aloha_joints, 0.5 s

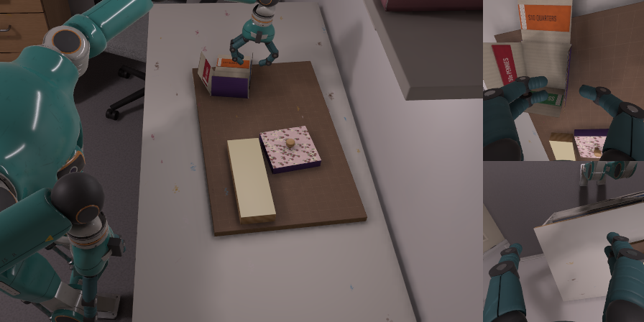R joints 61 122 -5 120 130 -100 -50, 336 -351 265, 0 0 -100, 0 100 0, 126, tips 0 -75 146, 12 74 147, -12 74 147. L joints 98 87 -66 73 -81 101 12, 522 483 105, -15 -1 -99, 99 4 -15, 44, tips 0 31 132, 12 -30 133, -12 -30 133. Torso joints 381. Base. Camera 584 -793 1106, -4 66 -75, 99 10 4
[1.709, 1.519, -1.156, 1.269, -1.406, 1.756, 0.218, 0.35, 0.000, 0.031, 0.132, 0.012, -0.030, 0.133, -0.012, -0.030, 0.133, 1.063, 2.135, -0.095, 2.089, 2.266, -1.739, -0.878, 1.00, 0.000, -0.075, 0.146, 0.012, 0.074, 0.147, -0.012, 0.074, 0.147, 0.381, 0.000, 0.000, 0.000]

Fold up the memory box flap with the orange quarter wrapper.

[1.700, 1.568, -1.139, 1.055, -1.301, 1.843, 0.623, 0.44, 0.000, 0.036, 0.135, 0.012, -0.036, 0.136, -0.012, -0.036, 0.136, 1.064, 2.135, -0.096, 2.089, 2.266, -1.739, -0.878, 1.00, 0.000, -0.075, 0.146, 0.012, 0.074, 0.147, -0.012, 0.074, 0.147, 0.381, 0.000, 0.000, 0.000]
